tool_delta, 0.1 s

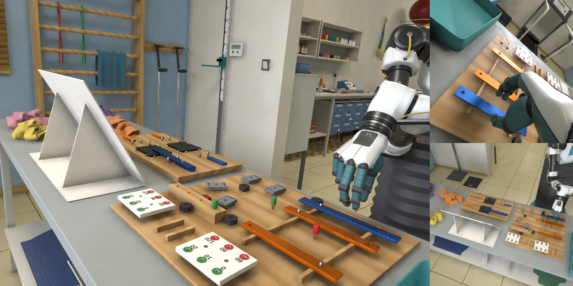R 307 242 590, 0 100 0, -77 0 -64, 35, tips 15 22 124, 24 72 126, 6 72 126, -10 40 66, -22 39 59. Base. Camera 315, 2 24 97, 100 -7 0

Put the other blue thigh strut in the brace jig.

R500501524500500500499t500500500i500500500m500499500r500500500l500500500 B500500500
